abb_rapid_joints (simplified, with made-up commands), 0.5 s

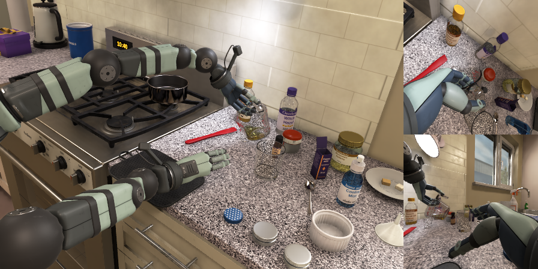R joints 94 -23 63 57 -3 38 -15, 568 340 92, 30 85 -44, 87 -5 49, 81, tips 13 -10 103, 18 89 104, 3 90 105, -11 90 102. L joints 119 35 -18 30 -29 -40 119, 696 550 159, 85 -40 -34, -2 -67 74, 33, tips 13 -13 105, 18 -60 105, 3 -58 105, -10 -59 102. Torso joints 680. Camera 572 -395 581, -3 87 -49, 100 7 7
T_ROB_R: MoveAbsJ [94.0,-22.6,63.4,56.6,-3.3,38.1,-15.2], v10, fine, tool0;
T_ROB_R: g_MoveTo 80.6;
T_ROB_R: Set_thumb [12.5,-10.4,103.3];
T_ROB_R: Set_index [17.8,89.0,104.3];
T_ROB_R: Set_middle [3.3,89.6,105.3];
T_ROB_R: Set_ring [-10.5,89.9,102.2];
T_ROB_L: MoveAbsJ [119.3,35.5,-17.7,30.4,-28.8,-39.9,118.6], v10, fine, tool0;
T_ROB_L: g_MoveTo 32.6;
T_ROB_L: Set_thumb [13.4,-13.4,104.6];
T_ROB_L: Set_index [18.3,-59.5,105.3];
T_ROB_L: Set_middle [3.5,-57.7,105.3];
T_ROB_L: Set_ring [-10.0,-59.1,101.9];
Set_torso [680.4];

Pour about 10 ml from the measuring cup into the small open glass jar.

T_ROB_R: MoveAbsJ [94.0,-22.5,63.4,56.8,-3.3,38.2,-15.2], v10, fine, tool0;
T_ROB_L: MoveAbsJ [118.9,36.5,-15.9,29.7,-28.1,-39.9,119.4], v20, fine, tool0;
T_ROB_L: g_MoveTo 17.4;
T_ROB_L: Set_thumb [15.5,-48.3,92.6];
T_ROB_L: Set_index [17.1,-39.1,99.3];
T_ROB_L: Set_middle [3.8,-46.8,101.3];
T_ROB_L: Set_ring [-9.8,-53.8,101.1];
